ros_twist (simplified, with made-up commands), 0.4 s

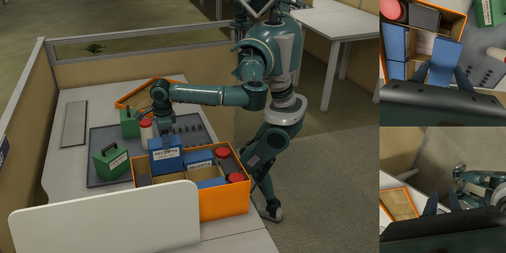R 275 -267 319, 1 0 -100, -100 0 -1, 26. L 223 631 250, 7 -6 -100, 65 -75 9, 60. Base. Camera -362 1485 949, 41 -74 -53, -89 -46 -4

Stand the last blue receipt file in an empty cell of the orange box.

right_twist: {linear: {x: 0.000, y: 0.000, z: 0.000}, angular: {x: 0.00, y: 0.00, z: 0.00}}
right_gripper: {position: 0.026}
left_twist: {linear: {x: 0.001, y: 0.001, z: -0.096}, angular: {x: 0.00, y: 0.00, z: 0.00}}
left_gripper: {position: 0.055}
cmd_vel: {linear: {x: 0.000, y: 0.000}, angular: {z: 0.000}}
